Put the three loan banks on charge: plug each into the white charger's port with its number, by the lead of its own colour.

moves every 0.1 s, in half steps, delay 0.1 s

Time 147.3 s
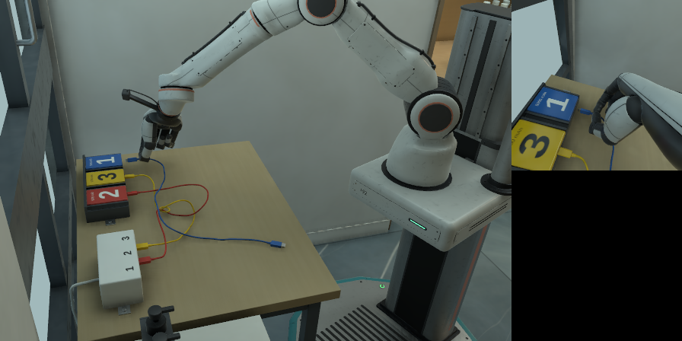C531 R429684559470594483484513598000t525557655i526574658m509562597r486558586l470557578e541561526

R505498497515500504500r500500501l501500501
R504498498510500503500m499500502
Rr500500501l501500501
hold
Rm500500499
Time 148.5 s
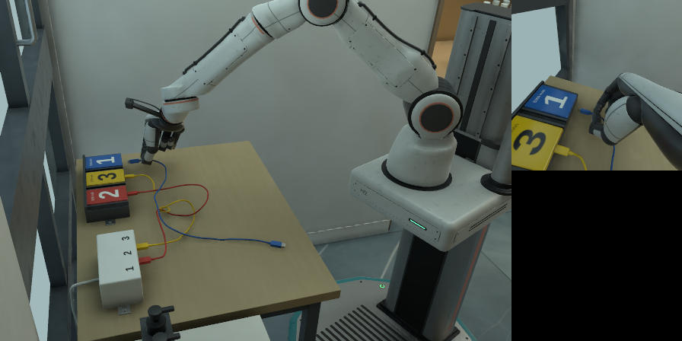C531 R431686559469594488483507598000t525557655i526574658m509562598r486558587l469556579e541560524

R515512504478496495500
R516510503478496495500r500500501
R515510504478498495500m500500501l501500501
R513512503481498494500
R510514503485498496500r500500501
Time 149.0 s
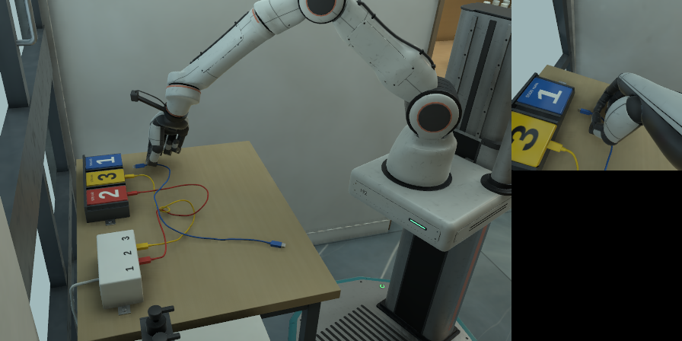C531 R434690559474592470482526595000t525557655i526574658m509562599r486558588l470556580e542560529

R509514502490498499500m500500501
R506512502494500500500
R504512498
hold
Rm500501499r500500499l500500499
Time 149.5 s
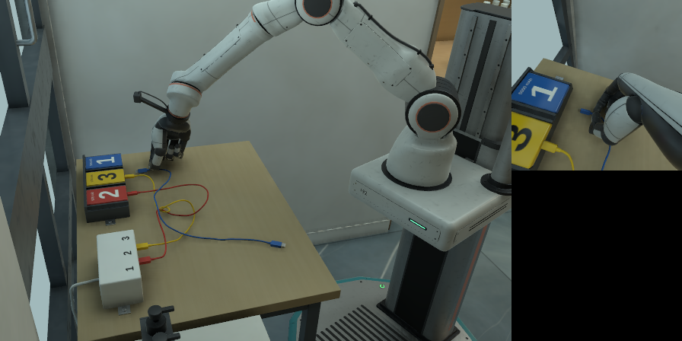C531 R436694559475590464482533593000t525557655i526574658m509561599r486558588l470556580e541562532

hold
hold
Rt500504498i501495497
Rt500500499i500500498m499500502r500500502l501500502
Rt499494500i499507499m499499505r500499504
Rt500492500i499510499m500498505r500498505l500500504
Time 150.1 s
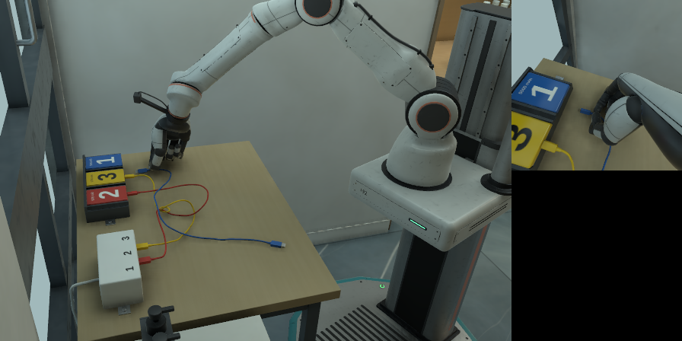C531 R436694559475590464482532593000t525557655i527574657m509562599r486558589l470556580e541562532

Rt500493500i499510501m500500503r500500503
Ri499509502m500501503r500500502l500500502
Ri499507502l501499502
Ri499506501
hold
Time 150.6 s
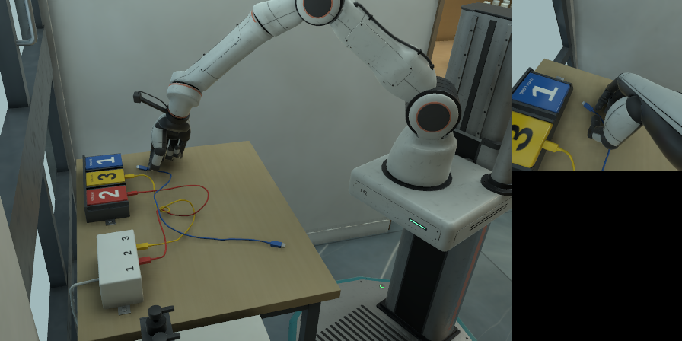C531 R435693559475590464482532593003t524549655i526584656m509562606r486557593l470555584e541562532

Ri498505502
hold
hold
hold
R504504501
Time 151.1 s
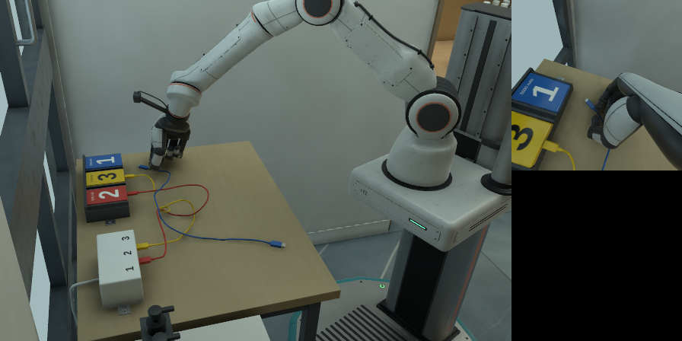C531 R435693559475590464481532593003t524549655i525585656m509562606r486557593l470555585e541562532

R504498501498500499500
R504488501i499503502
R506484500504500498500
R508482499511500499500i500498499
R510484498518502497500i501497499
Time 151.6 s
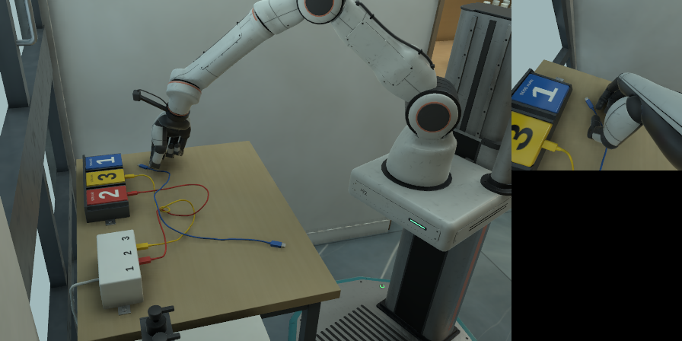C531 R436691559476591466482530594005t524549655i525588658m509562606r486557593l470555585e542561532

R514486499522504495500
R513490498525502495500i500498499
R511490499527502496500
R511492499524502497500
R510492498518502497500
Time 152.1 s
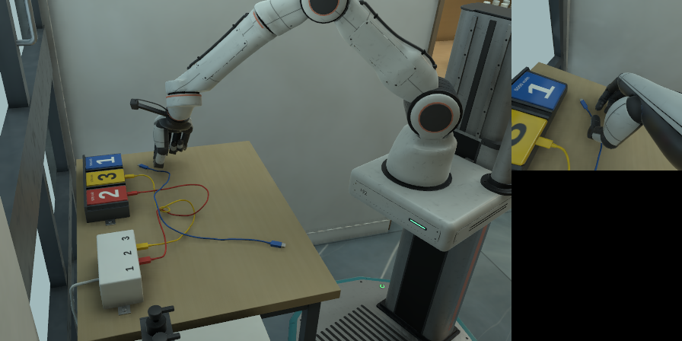C531 R439689560479597487484510598003t524549655i525585657m509562606r486557593l470555585e542559526

R506494500511500499500
hold
R503498500
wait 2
R501500498500508500500
R497500497500516500500
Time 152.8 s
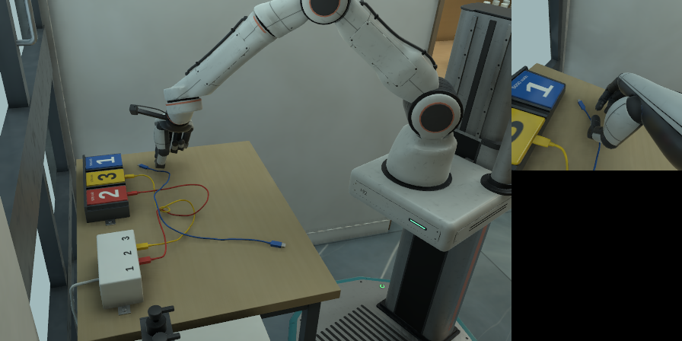C531 R440688561480598493485504599003t524549655i525585657m509562606r486557593l470555585e542559523

R494502498500522500500
R493504499500528500500
R491506498500532500500
R493506496500532500500
R493504496500532500500
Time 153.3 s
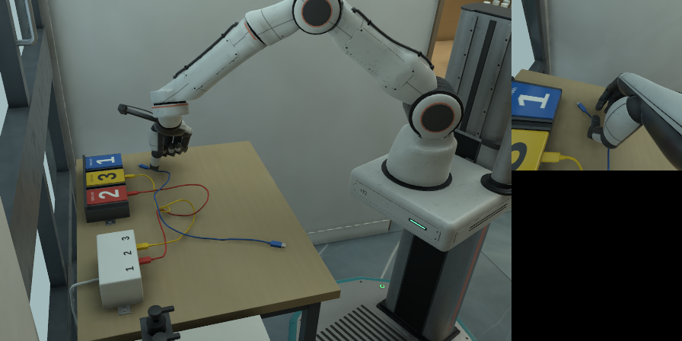C531 R438689561479598498507504600003t524549655i525585657m509562606r486557593l470555585e537565521

R491504498500532500500
R491506498501528498500
R494506498501524498500
R497510497502518501500
R498514499500512503500
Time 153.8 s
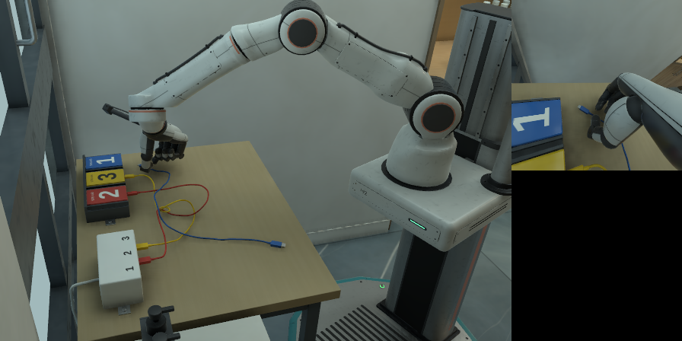C531 R436691560480598504535503594003t524549655i525585657m509562606r486557593l470555585e531576520

R500516500500506500500
R502514501
hold
R503500500
Rt500501500i500499500m500500499l500500499
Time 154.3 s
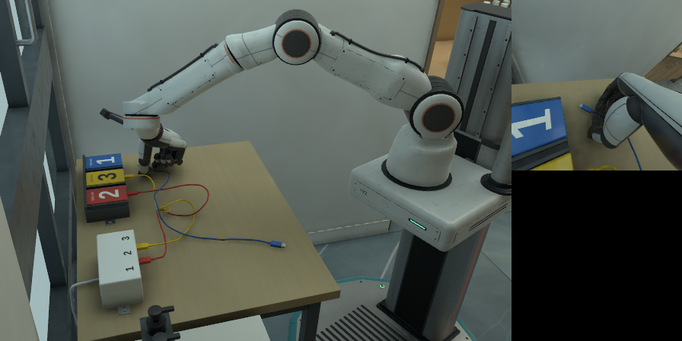C531 R435695560480598506541503591003t524549654i525585656m509562606r486557593l470555585e528580519

Rt500502499i500497499m500500496r500501496l500501497
Rt501504498i501496498m500499495r500500496l501500496
Rt501510496i502491496m500500495r500500496l501501496
Rt502515493i503486493m500500495r500500496l501501496
Rt501515493i502486493m500500496r500500496l501501496
Rt499495504i499504505m500500507r499500506l500499505
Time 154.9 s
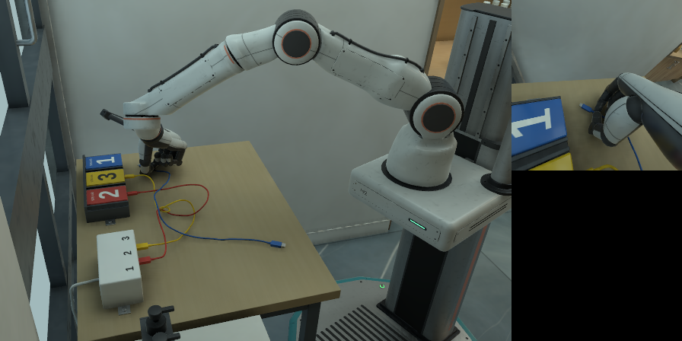C531 R435696560480598506540503591000t526558650i527576652m509562599r486557588l470556580e528580519

Rt499498504i499502505
Rt499500503i499500504
Rt500503501i500496501
Rt500504500i501496500
Rt500504500i501495499
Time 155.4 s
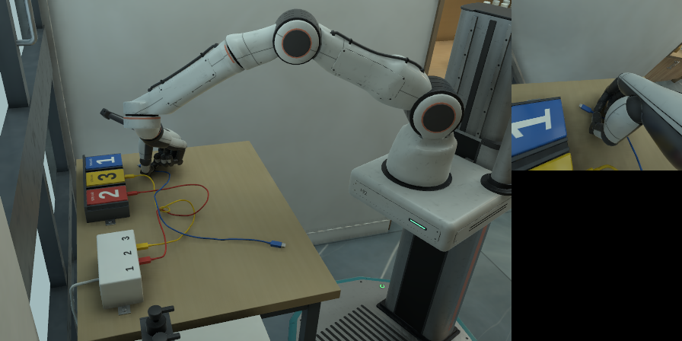C531 R435695560480598506540503591000t524557654i526576657m509561605r486557594l470555585e528580519

Rt500504500i501495499
Rt500504497i500495497m500500499r500500499
Rt501512494i502488493m500500496r500500496l501501497
Rt503519489i504482488m500499495l501501496
Rt503520489i504481488m500500495r500500496
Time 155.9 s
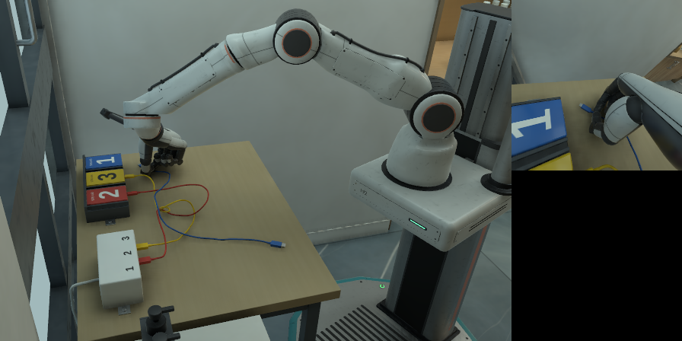C531 R435695560480598506540503591000t525558655i526575657m509562604r486557592l470556584e529580519

Rm500500495r500500496l501501496
Rm500500495r500501496
Rm500500496r500501496l501501497
Rm500500496r500501496l500501497
R503498500m500500496r500501496l500501497
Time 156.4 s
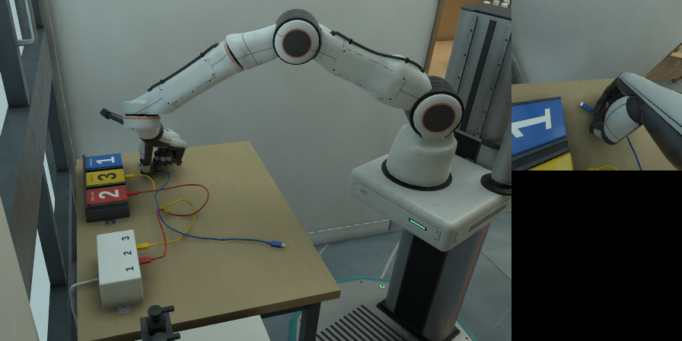C531 R435695560480598506540503591000t525559655i527575657m510561596r486558586l470557578e528580519

R503490500498496499500m500500496r500501496l500501497
R502480501497492497500t502517490i503483489m500501497r500501497l500501497
R502472501496488499500t502513493i503486492m500501497r500501497l500501497
R503474500495484496500t501509495i502490494m500502498r499502498
R502478501495480496500
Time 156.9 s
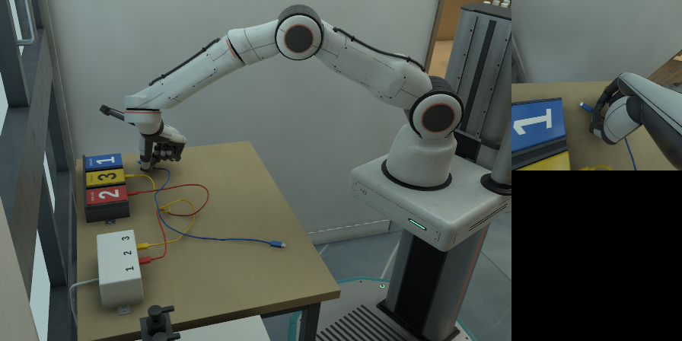C531 R435692560481598502535505593000t524559655i526575657m510562590r486559580l469559573e530577520

R502484501494478498500t501511494i502489493r499502499
R499488502496476499500t501510495i501489494
R502488501496476499500t501512493i502488492
R500488500496476499500t501510495i502489494
R500488500494476498500t501512493i502488492
